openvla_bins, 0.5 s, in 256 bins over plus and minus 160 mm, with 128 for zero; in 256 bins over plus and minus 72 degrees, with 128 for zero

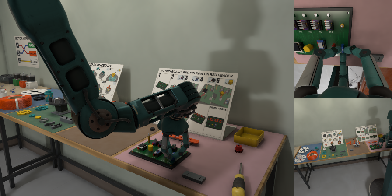R 85 192 797, 1 95 32, 38 30 -88, 6, tips 0 -13 151, 10 6 150, -9 5 149. Base. Camera 414, -2 -97 -24

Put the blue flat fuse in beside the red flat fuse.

128 113 125 128 128 128 33 128 122 128 134 131 129 122 131 129 128 128 128
